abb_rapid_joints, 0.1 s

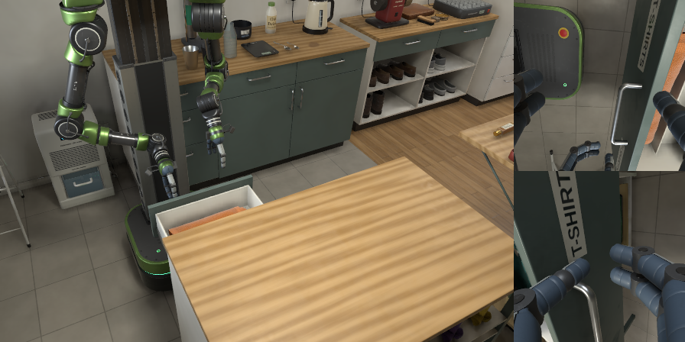R joints -76 -29 101 -82 -73 -75, 313 -60 739, 61 -1 -79, -79 0 -61, 18, tips 0 -17 145, 12 18 146, -12 17 147. L joints -28 -38 138 -21 -62 -148, 286 153 844, 5 0 -100, 100 -1 5, 99, tips 0 59 146, 12 -58 147, -12 -58 147. Torso joints 617. Base. Camera 1614 -377 1901, -69 37 -62, 46 89 2
T_ROB_R: MoveAbsJ [-75.9,-28.7,101.1,-82.0,-73.5,-75.1], vmax, fine, tool0;
T_ROB_R: g_MoveTo 17.5;
T_ROB_R: Set_thumb [0.0,-17.1,145.3];
T_ROB_R: Set_index [11.5,18.0,146.4];
T_ROB_R: Set_middle [-11.5,17.0,146.5];
T_ROB_L: MoveAbsJ [-28.5,-38.3,138.2,-21.2,-62.1,-148.2], vmax, fine, tool0;
T_ROB_L: g_MoveTo 99.2;
T_ROB_L: Set_thumb [0.0,58.8,145.7];
T_ROB_L: Set_index [11.5,-57.5,146.9];
T_ROB_L: Set_middle [-11.5,-57.6,147.2];
Set_torso [617.4];
Set_base [0.0,0.0,0.0];

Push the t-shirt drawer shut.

T_ROB_R: MoveAbsJ [-75.9,-26.7,94.0,-87.9,-74.4,-68.6], vmax, fine, tool0;
T_ROB_R: g_MoveTo 9.4;
T_ROB_R: Set_thumb [0.0,-13.6,145.3];
T_ROB_R: Set_index [11.5,13.0,146.4];
T_ROB_R: Set_middle [-11.5,12.0,146.5];
T_ROB_L: g_MoveTo 99.8;
T_ROB_L: Set_thumb [0.0,59.0,145.6];
T_ROB_L: Set_index [11.5,-57.9,146.8];
T_ROB_L: Set_middle [-11.5,-58.0,147.1];
Set_base [0.1,0.0,0.0];
